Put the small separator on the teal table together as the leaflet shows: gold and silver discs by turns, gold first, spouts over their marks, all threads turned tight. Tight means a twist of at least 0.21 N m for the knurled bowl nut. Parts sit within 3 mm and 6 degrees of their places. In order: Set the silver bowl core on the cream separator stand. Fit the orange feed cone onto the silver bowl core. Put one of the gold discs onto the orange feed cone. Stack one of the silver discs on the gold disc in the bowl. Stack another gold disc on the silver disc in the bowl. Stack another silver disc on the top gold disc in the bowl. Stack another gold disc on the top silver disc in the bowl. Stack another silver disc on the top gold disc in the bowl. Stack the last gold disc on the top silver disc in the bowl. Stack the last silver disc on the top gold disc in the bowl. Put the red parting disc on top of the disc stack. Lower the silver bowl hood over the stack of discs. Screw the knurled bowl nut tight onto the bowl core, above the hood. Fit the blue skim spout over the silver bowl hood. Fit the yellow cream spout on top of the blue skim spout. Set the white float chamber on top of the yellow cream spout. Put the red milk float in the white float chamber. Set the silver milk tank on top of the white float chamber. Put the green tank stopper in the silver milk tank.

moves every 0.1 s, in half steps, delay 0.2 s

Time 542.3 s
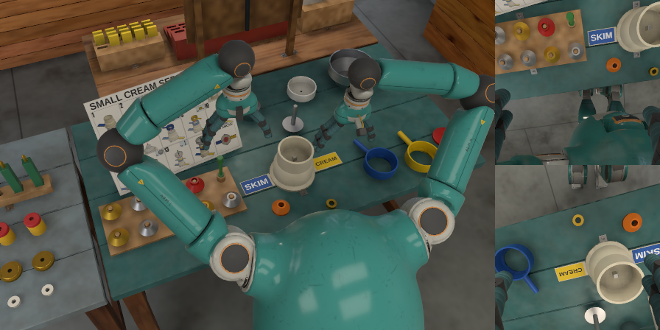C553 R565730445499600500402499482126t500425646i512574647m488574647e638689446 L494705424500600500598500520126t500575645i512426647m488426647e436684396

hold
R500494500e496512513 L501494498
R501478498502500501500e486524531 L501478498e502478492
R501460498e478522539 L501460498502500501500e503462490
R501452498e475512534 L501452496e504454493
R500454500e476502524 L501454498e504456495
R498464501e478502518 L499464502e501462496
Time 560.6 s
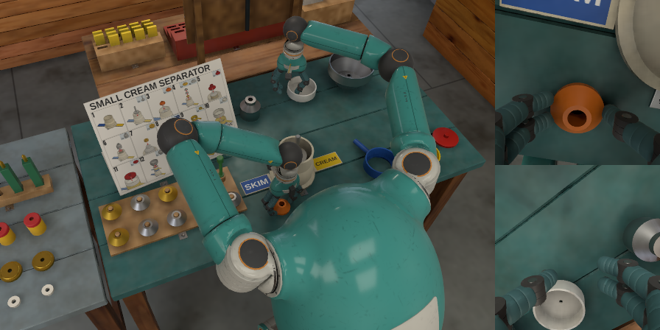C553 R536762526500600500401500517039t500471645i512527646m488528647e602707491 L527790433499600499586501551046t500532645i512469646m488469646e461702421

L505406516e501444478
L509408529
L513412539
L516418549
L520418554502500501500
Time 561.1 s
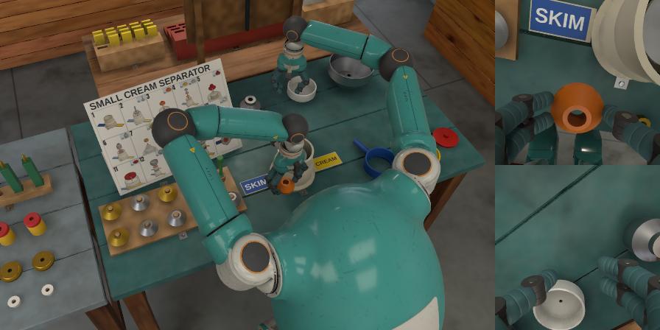C553 R536762526500600500401500517039t500471645i512527646m488528647e602707491 L529766437499600500586501551046t500532645i512469646m488469646e460689416

L520422557
L522424558
L523432564
L524446569
L522492565e548502520
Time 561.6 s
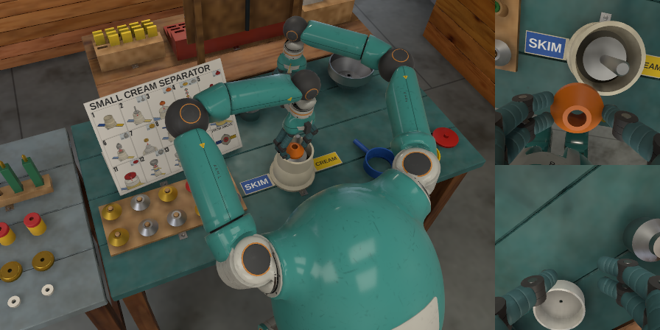C553 R536762526500600500401500517039t500471645i512527646m488528647e602707491 L534743452499600500586501551046t500532645i512469646m488469646e468682416

L520530557e541520525
L513532534
hold
hold
hold
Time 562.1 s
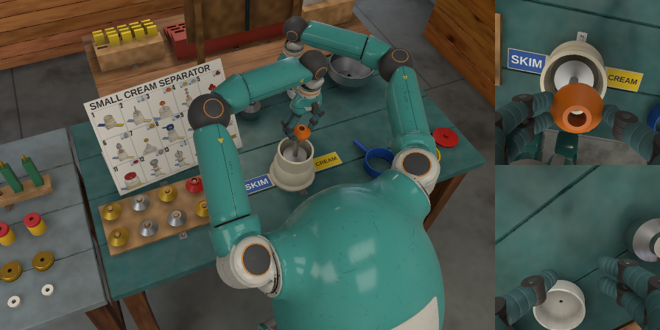C553 R536762526500600500401500517039t500471645i512527646m488528647e602707491 L539744466499600499586501551046t500532645i512469646m488469646e480684422

Rt500496500i500505500m500504500 L492510497
Rt500489500i500511500m500511500 L488522496
L490540497
L496556499
L501568498
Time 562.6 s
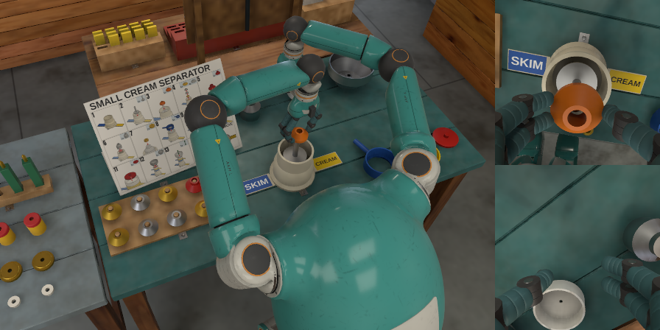C553 R536762526500600500401500517052t500465645i512534647m488534647e602707491 L537747465499600500586501551046t500532645i512469646m488469646e478685422

L500570500
L500556500
L500538500
L500518500
hold
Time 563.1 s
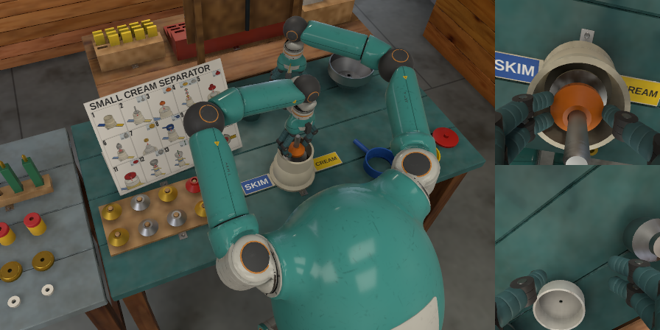C553 R536762526500600500401500517060t500461645i512538646m488538647e602707491 L537763465499600500586501551046t500532645i512469646m488469646e476693425

hold
Rt500496500i500504500m500504500 L500500500t500495500
Rt500490500i500510500m500510500 Lt500498500i500501500m500502500
Lt500501500i500499500m500499500
Lt500502499i500497500m500497500
Li500498500
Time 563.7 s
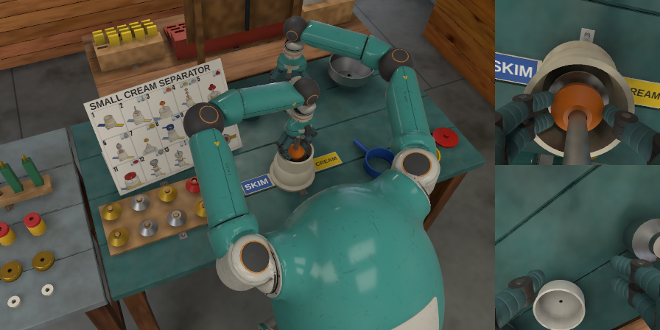C553 R536762526500600500401500517068t500457645i512542647m488542647e602707491 L537765465499600500586501551047t500533645i512469646m488469646e476695425

Lt500501500
L500496500
L500472500
L500444500i500499500
L500420500i500499500e505456484
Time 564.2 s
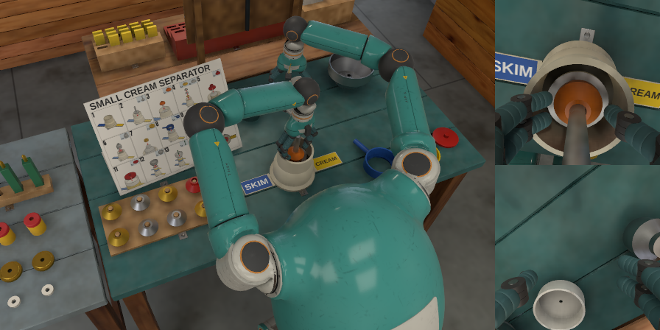C553 R536762526500600500401500517080t500451645i512548646m488548647e602707491 L537765465499600500586501551051t500535645i512467646m488467646e476694425

L498406499m500499500
L489404495500492500500
L477420488500484500500
L450468474500480500500
L426520459498478499500
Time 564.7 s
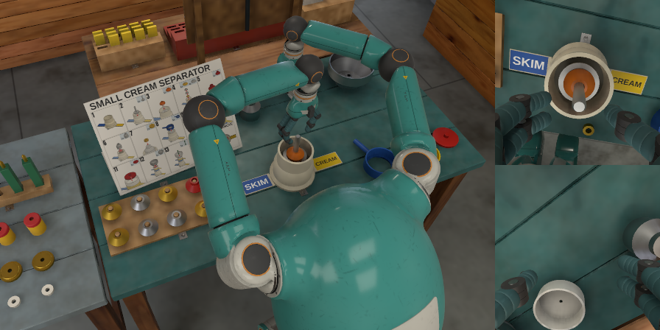C553 R536762526500600500401500517080t500451645i512548646m488548647e602707491 L537746465499600500586501552052t500535645i512466646m488466646e476684421

L417546454498476499500
L417550454499476502500e421510455
L417550454499476502500e426510452
L419550456500478500500e429514448
L417552454498478499500e430520444
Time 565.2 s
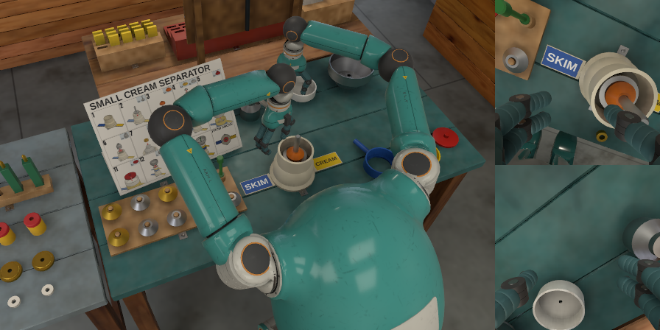C553 R536762526500600500401500517080t500451645i512548646m488548647e602707491 L518746454499600500571500570052t500535645i512466646m488466646e458683410

L418550453498478499500e435520440
L418550453500476500500
L419550456500476500500
L419552456499478502500
L417550454499478502500
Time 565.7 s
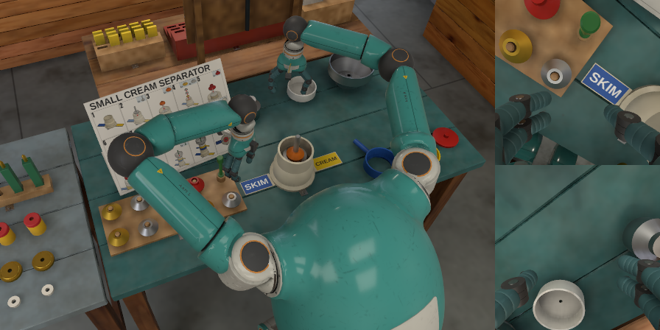C553 R536761526500600500401500517080t500451645i512548646m488548647e602707491 L495760442500600500554500584052t500535645i512466646m488466646e439688394

L418550453500476500500
L423546456500478500500e467520426
L454528474500486500500
L486508492
hold
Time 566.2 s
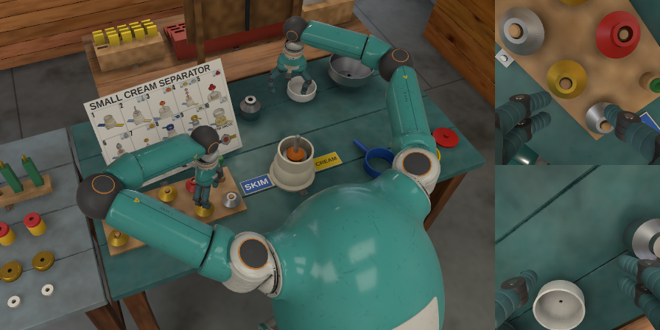C553 R536762526500600500401500517080t500451645i512548646m488548647e602707491 L475773430500600500537500593052t500535645i512466646m488466646e426696374

hold
L500502500t500505500i500495500m500496500
Li500494500m500495500
L500502500
L499508502
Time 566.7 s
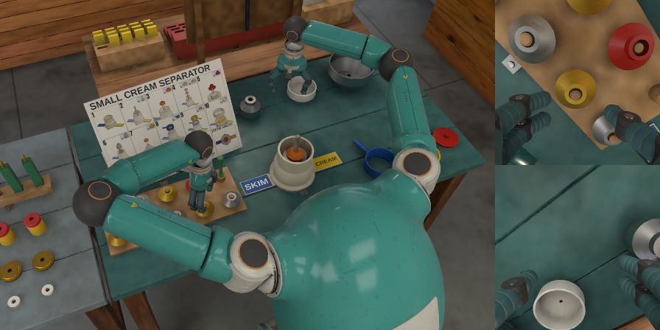C553 R536762526500600500401500517080t500451645i512548646m488548647e602707491 L471775428500600500533500594054t500536645i512465646m488465646e426696372

L497538500
L496564499
L497558500i500500501
L500536500
L500516500
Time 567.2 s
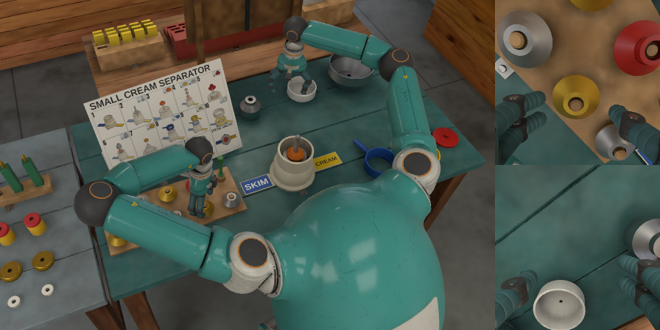C553 R536762526500600500401500517080t500451645i512548646m488548647e602707491 L470783428500600500533500594062t500540645i512461646m488461646e425700374

hold
L500500500
hold
Lt500496501i500504500m500504501
Lt500495501i500510500m500510501
Lt500495500i500505500m500505500
Lt500495500i500505500m500505500
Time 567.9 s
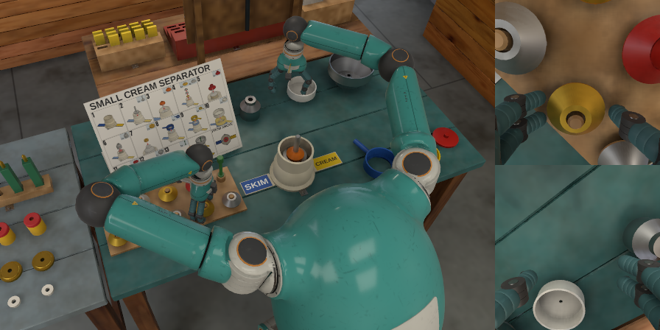C553 R536762526500600500401500517080t500451645i512548646m488548647e602707491 L470788428500600500533500594062t500540645i512461647m488461646e425702375

Lt500497499i500502499m500501499
Lt500494499i500504499m500504499
L500496500t500493499i500506499m500506499
L500478500t500493499
L505456504
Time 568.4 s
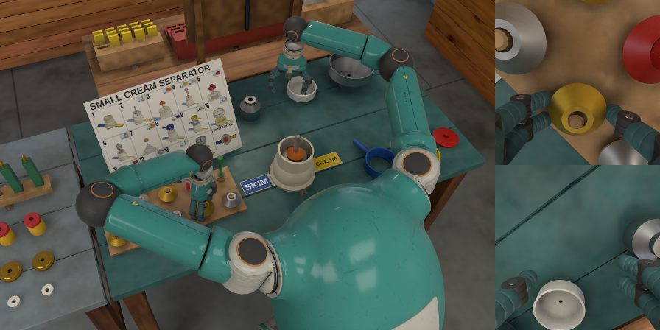C553 R536762526500600500401500517080t500451645i512548646m488548647e602707491 L470788428500600500533500594051t500535646i512466647m488467646e425702375

L527444514e515468516
L552440528
L569444538
L577448544
L579454545
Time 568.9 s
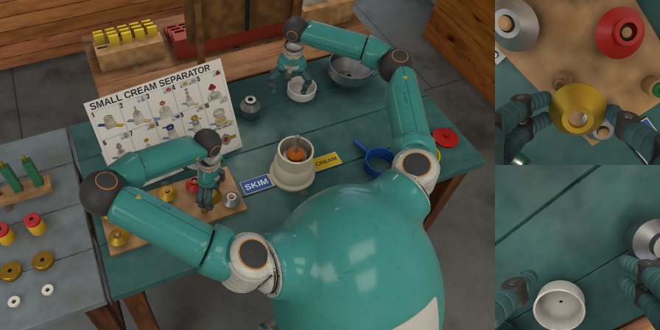C553 R536762526500600500401500517080t500451645i512548646m488548647e602707491 L478775432500600500533500594051t500535646i512467647m488468646e428696378

L580454543e554470569
L578452542e559466562
L579452545500500500500
L577454544
L578454542
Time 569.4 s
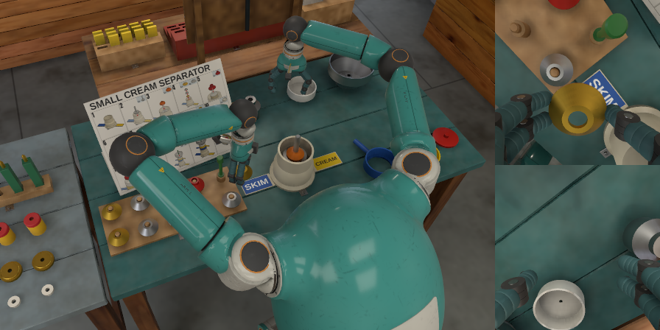C553 R536762526500600500401500517080t500451645i512548646m488548647e602707491 L500762444500600500533500594051t500535646i512467647m488468646e441688397

L580452543
L581452544
L579454545
L577458544e580482536
L577480541
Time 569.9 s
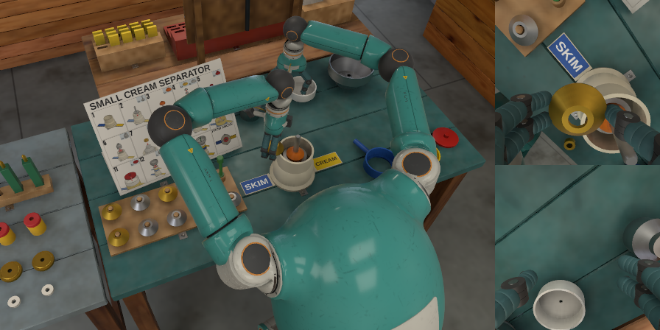C553 R536762526500600500401500517080t500451645i512548646m488548647e602707491 L522749456500600500533500594051t500535646i512467647m488468646e460683412

L569500538
L541506522
L513502507
hold
hold
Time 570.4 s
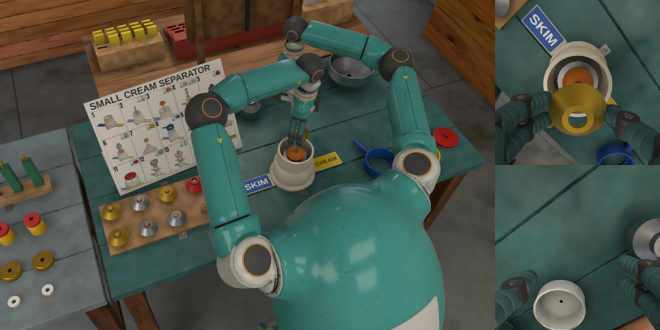C553 R536762526500600500401500517080t500451645i512548646m488548647e602707491 L538745465500600500533500594051t500535646i512467647m488468646e478682421

L498518499
L498538499
L498542499
L498538499
L500546500
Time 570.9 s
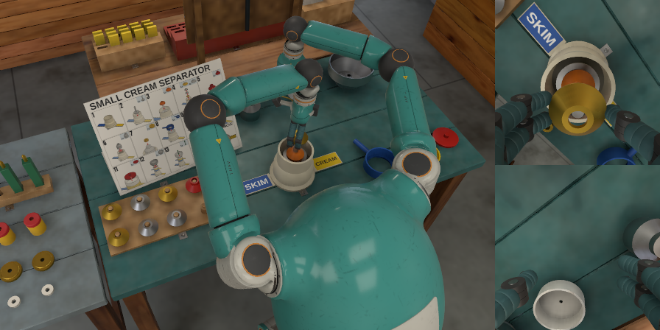C553 R536762526500600500401500517080t500451645i512548646m488548647e602707491 L537750465500600500533500594051t500535646i512467647m488468646e477684421

L500554500
L500550500
L500534500
L500516500
L500504500
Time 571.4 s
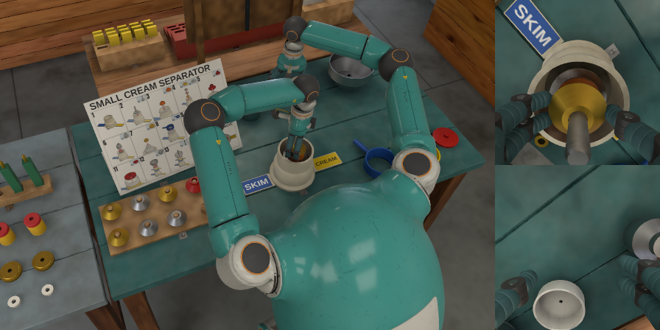C553 R536762526500600500401500517080t500451645i512548646m488548647e602707491 L537763465500600500533500594051t500535646i512467647m488468646e477690424

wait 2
Lt500496500i500503500m500503500
Lt500501500i500501500m500501500
Lt500502500i500499500m500499500
Lt500503500i500497500m500497500
hold
Li500497500
L500486500
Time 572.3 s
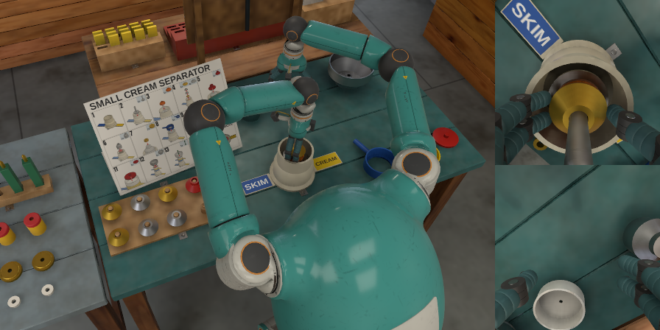C553 R536762526500600500401500517080t500451645i512548646m488548647e602707491 L537764465500600500533500594054t500538646i512466647m488466647e477691424

L500462500i500497500m500499500
L500438500m500498500
L500420500i500499500e506458482
L497412498m500499500
L492406497t500499500
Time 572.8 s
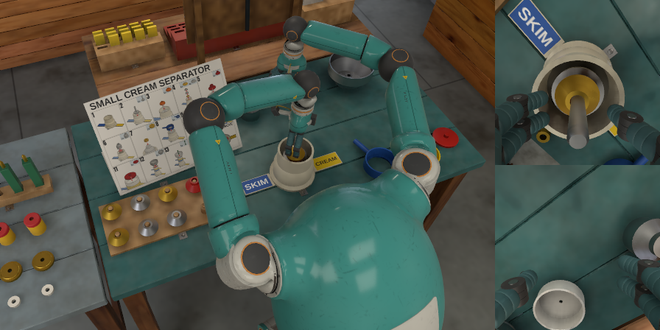C553 R536762526500600500401500517080t500451645i512548646m488548647e602707491 L537756465500600500533500594058t500539646i512463647m488464647e477688423

L475438487
L449498468
L432542458
L429556458
L432558458
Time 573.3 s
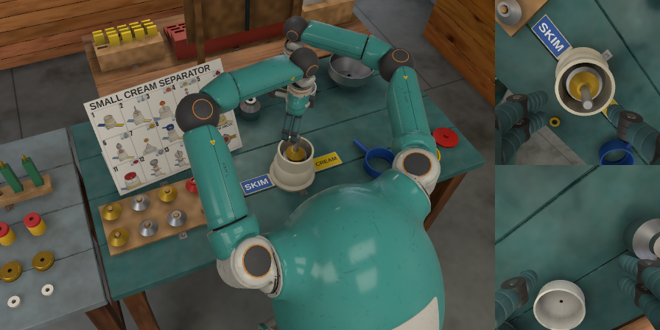C553 R536762526500600500401500517080t500451645i512548646m488548647e602707491 L531740461500600501533499594058t500538646i512463647m488463647e472679416

L433560456e436518466
L432560458
L432558458
L432558458
L433560459
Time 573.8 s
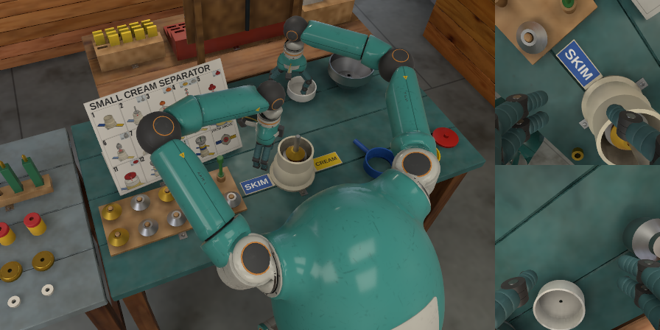C553 R536762526500600500401500517080t500451645i512548646m488548647e602707491 L512756450500600501533499594058t500538646i512463647m488463647e452685407

L433560459
L433558459e452524450
L447544467
L475520484
hold
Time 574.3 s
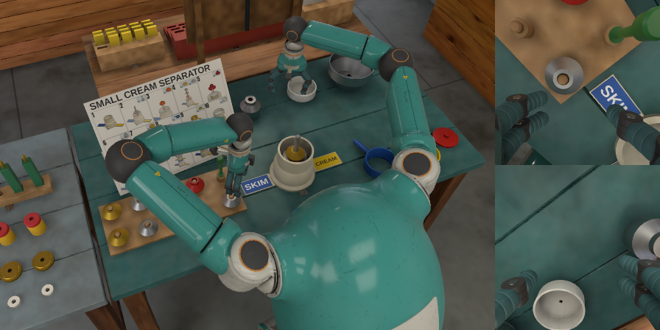C553 R536762526500600500401500517080t500451645i512548646m488548647e602707491 L494773438500600500533500594058t500538646i512463647m488463647e437693395

hold
L502500501
hold
L500506500t500503500i500498500m500497500
L497536500
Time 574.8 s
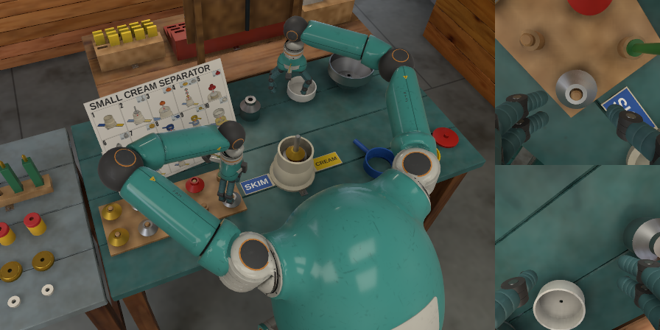C553 R536762526500600500401500517080t500451645i512548646m488548647e602707491 L491775436500600500533500594058t500538646i512463647m488463647e435694392

L494566501
L494564501
L499540502
L501518498
hold
